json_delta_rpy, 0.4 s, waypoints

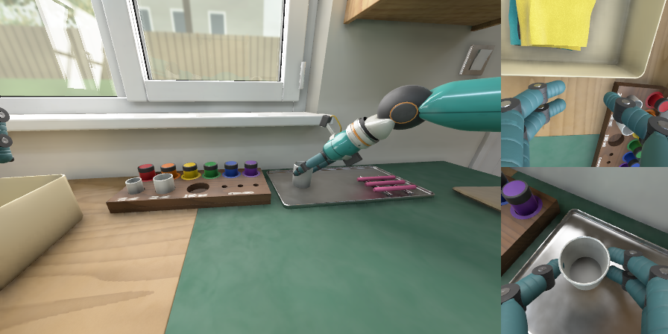R 586 -257 56, 62 35 -70, 48 -88 0, 46, tips 0 -32 145, 12 31 147, -12 31 146. L 446 264 163, 18 -1 -98, 98 0 18, 42, tips 0 30 145, 12 -29 147, -12 -29 147. Base. Head -12 22. Camera 199 -19 234, 91 -19 -37, -21 -98 0

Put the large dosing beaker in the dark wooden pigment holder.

{"right": {"position": {"x": 0.1, "y": 0.0, "z": 4.1}, "grip": 0.24, "thumb": {"thumb_x": 0.0, "thumb_y": 6.2, "thumb_z": -1.2}, "index": {"index_x": 0.0, "index_y": -4.4, "index_z": -0.6}, "middle": {"middle_x": 0.0, "middle_y": -4.2, "middle_z": -0.5}}, "left": {"position": {"x": 0.0, "y": 0.0, "z": 0.1}, "thumb": {"thumb_x": 0.0, "thumb_y": -0.2, "thumb_z": -0.1}, "index": {"index_x": 0.0, "index_y": -0.5, "index_z": 0.2}, "middle": {"middle_x": 0.0, "middle_y": 0.1, "middle_z": 0.1}}, "base": {"forward": 0.0, "left": 0.3, "turn_left": 0.0}, "head": {"pan": 0.0, "tilt": 0.1}}
